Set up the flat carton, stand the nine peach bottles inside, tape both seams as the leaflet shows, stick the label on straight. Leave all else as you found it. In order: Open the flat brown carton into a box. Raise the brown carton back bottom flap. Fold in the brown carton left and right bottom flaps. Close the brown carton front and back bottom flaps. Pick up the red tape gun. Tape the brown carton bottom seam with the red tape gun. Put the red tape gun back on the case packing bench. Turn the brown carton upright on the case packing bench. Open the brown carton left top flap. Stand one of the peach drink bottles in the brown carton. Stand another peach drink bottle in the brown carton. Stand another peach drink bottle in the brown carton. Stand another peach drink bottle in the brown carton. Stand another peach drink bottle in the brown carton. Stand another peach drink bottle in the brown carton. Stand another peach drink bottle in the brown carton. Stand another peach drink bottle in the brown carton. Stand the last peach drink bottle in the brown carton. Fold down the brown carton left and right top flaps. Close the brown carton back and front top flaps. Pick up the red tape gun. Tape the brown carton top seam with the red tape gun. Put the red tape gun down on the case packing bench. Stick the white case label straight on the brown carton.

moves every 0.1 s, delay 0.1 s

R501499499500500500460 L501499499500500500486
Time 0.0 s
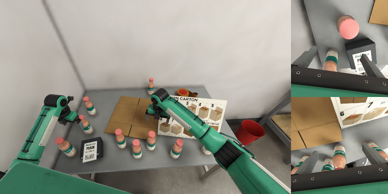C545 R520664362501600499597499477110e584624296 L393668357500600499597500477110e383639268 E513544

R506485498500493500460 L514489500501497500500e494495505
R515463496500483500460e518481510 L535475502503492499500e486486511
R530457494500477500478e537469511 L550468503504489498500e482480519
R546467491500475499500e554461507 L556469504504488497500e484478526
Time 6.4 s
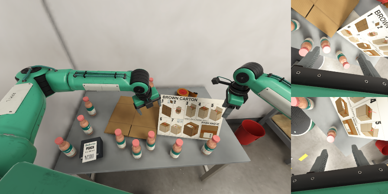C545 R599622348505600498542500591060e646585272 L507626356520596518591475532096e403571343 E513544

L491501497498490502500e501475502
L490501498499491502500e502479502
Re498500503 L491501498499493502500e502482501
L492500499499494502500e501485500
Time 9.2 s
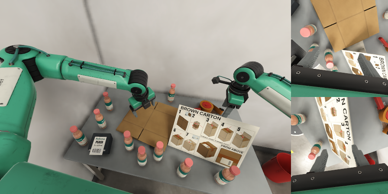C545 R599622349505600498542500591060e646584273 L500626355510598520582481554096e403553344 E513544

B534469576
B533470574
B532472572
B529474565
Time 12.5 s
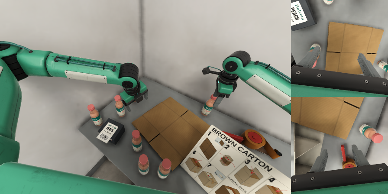C549 R585620359505600498531500595060e641583289 L486625355508598520576481562096e392552332 E507548

E444534
hold
hold
hold
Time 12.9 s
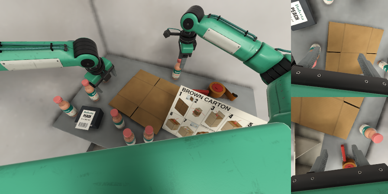C558 R548618379505600500504500600060e620580327 L454622348502598522556481581096e369549301 E491558

hold
hold
hold
L513521507497500499500
L525543515494500499500
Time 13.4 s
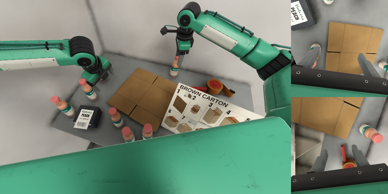C559 R546618380505600500503500600060e619580329 L452622348502598522555481581096e368549299 E490558

L530551518493500499500e535530530
L530551518494499499500e536529527
L529550517494499499500e538533524
L529549517494500498500e538535520
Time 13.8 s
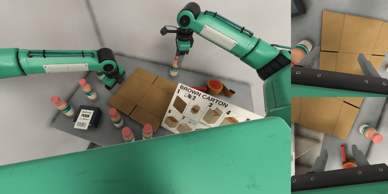C559 R546618380505600500503500600060e619580328 L466646356503599511554489584096e382561311 E490558

L529549517494500498500e540535517
L529550518494499498500e542536514
L529551518494499498500e546537512
L527547516495500499500
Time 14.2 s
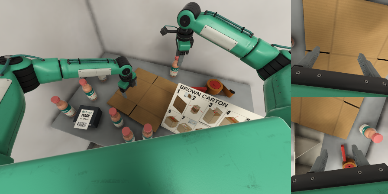C559 R546618380505600500503500600060e619580329 L479668364505600500553497585096e399576319 E490558

L516528509497500499500
L505508503
hold
hold
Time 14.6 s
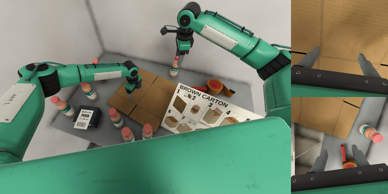C559 R546618380505600500503500600060e619580328 L484678368506600496553500585096e411586320 E490558

hold
hold
hold
R498499499 L499499500
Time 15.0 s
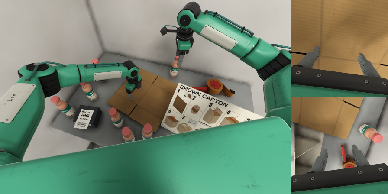C559 R546618380505600500503500600060e619580329 L484678368506600496553500585096e411586320 E490558

hold
hold
hold
L500507498
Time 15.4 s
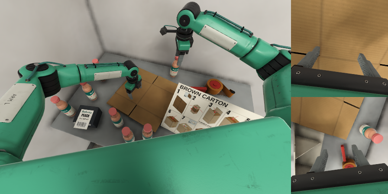C559 R546618380505600500503500600060e619580329 L484678368506600496553500585096e412586320 E490558

L499515497
L499517498
L499514499
L499510499
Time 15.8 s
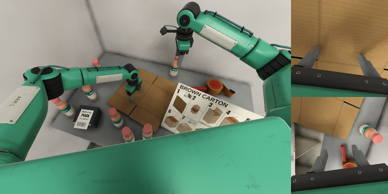C559 R546618380505600500503500600060e619580329 L484685368506600496553500585096e413589320 E490558

L499507499
hold
hold
hold
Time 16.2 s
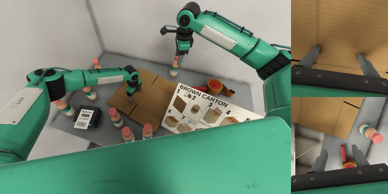C559 R546618380505600500503500600060e619580329 L484687368506600496553500585096e414591320 E490558

L500503499
L499503499
L493503501501499500500
L487503503501497500500
L479503505501495500500e490499497
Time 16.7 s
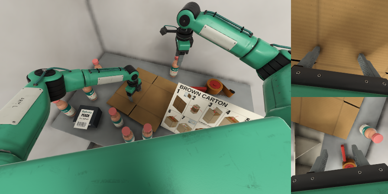C559 R546618380505600500503500600060e618581329 L483687369505600496552501585096e414591320 E490558

L475503505501494499500e487498497
L475503505501494499500
L476503505500493500500
L480503506501491500500
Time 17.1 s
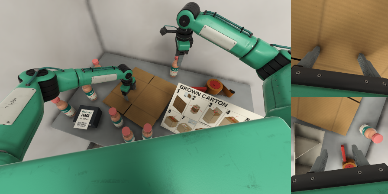C559 R545618380505600500503500600060e618581329 L475687371506600496545501589096e409590319 E490558

L484503506501490500500
L490503504501494500500
hold
hold
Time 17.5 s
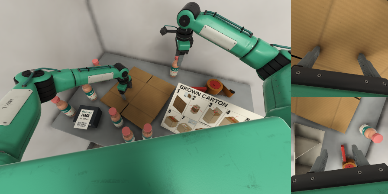C559 R546618380505600500503500600060e618581329 L469687374506600497534501594096e406590317 E490558

R479487510499506499500e480481518
R459476521498511498500e460464533
R451470526498513496500e450461534
R452471525499514496500e447464529
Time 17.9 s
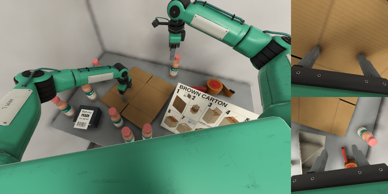C559 R534612387507600497514502599060e610573336 L469687374506600497534501594096e406590317 E490558

R454471524499514497500e445464524
R455473521499514497500e443464519 Le500503499
R456479512499514496500e446473513
R463489499500514496500e458484508
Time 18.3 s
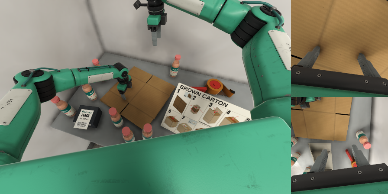C559 R515599397512599493535503593060e587556347 L469687374506600497534501594096e406590317 E490558

R488507479500514496500e493494501
R513524462500513497500e524502496
R526533456500510498500
R527537458500507498500
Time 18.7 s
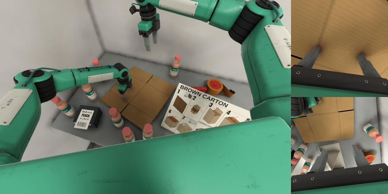C559 R511603389516598490552500585060e583552348 L470687374506600497534501594096e407590317 E490558

R521544464499503499500
R516550471 L499502498501500499500
R511555480
R506557489e504526496
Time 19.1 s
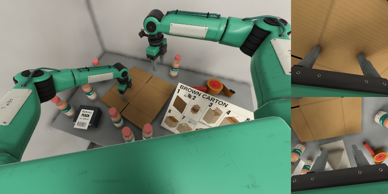C559 R521625372517598488557500582060e596562344 L469687374506600497534501594096e406590317 E490558

R503559494
R500559498e495534496
R499559499
R499559499
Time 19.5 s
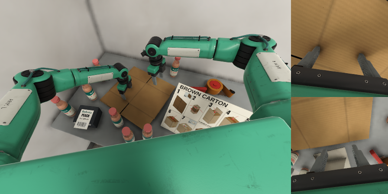C559 R522649371517598488557500582060e597575342 L469687374506600497534501594096e406590317 E490558

R499559499
R500555499
R500533499
hold
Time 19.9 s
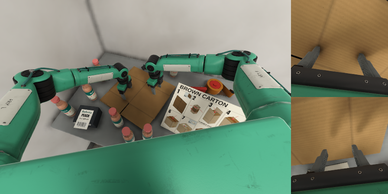C559 R522676370517598487557500582060e592589340 L469687374506600497534501594096e406590317 E490558

R499499499
hold
hold
hold
R500508499e495502501
